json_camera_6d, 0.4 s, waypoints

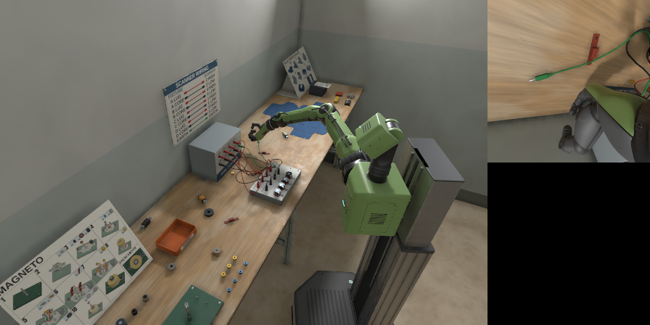R 34 -188 1829, -78 -28 55, -27 96 9, 12, tips 17 27 107, 17 66 108, 6 43 74, -10 40 66. Base. Camera 1059, -1 -79 -61
{"arm": {"position": [0.034, -0.188, 1.829], "rotation": [0.557, 0.078, 0.827, -0.274, 0.957, 0.095], "gripper": 0.012, "thumb": [0.017, 0.027, 0.107], "index": [0.017, 0.066, 0.108], "middle": [0.006, 0.043, 0.074], "ring": [-0.010, 0.040, 0.066]}, "base": [0.000, 0.000, 0.000]}

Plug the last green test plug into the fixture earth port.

{"arm": {"position": [0.046, -0.198, 1.844], "rotation": [0.587, 0.445, 0.676, -0.589, 0.808, -0.020], "gripper": 0.012, "thumb": [0.017, 0.027, 0.107], "index": [0.017, 0.066, 0.108], "middle": [0.006, 0.044, 0.073], "ring": [-0.010, 0.040, 0.066]}, "base": [0.000, 0.000, 0.000]}
